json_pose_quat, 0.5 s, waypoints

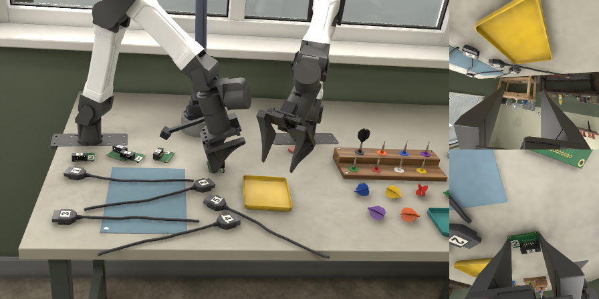R 213 10 813, 0 34 -94, -100 0 0, 54. L 360 135 901, 55 -49 -68, 68 73 2, 69. Camera 1352 -203 1500, -86 18 -49, 16 98 8
{"right": {"position": [0.213, 0.010, 0.813], "rotation": [0.122, -0.696, 0.697, 0.122], "gripper": 0.054}, "left": {"position": [0.360, 0.135, 0.901], "rotation": [0.378, 0.337, 0.851, -0.140], "gripper": 0.069}}

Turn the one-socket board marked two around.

{"right": {"position": [0.214, 0.007, 0.845], "rotation": [0.128, -0.643, 0.747, 0.109], "gripper": 0.044}, "left": {"position": [0.359, 0.135, 0.901]}}
